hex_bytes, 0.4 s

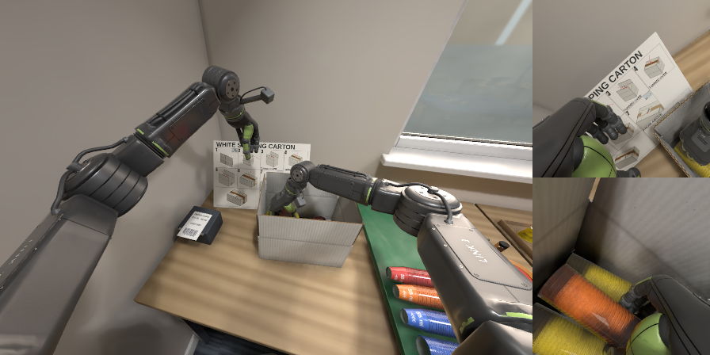R 72 546 434, 29 96 -4, -95 30 11, 41, tips 15 18 124, 21 75 125, 4 75 125, -13 73 121, -27 72 109. L -48 288 501, 5 98 -18, -27 -16 -95, 46, tips 15 -16 124, 21 -77 125, 4 -77 125, -13 -78 122, -27 -80 109. Base. Head -5 38. Camera 616, 0 62 79, 100 0 0

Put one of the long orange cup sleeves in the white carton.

80E82786D80080080091B80677E8138028507FF7FE8258007FE82D8047FF80E8008028057FE8008008008598008008008008008008008008008008008008008008008008007FD800800
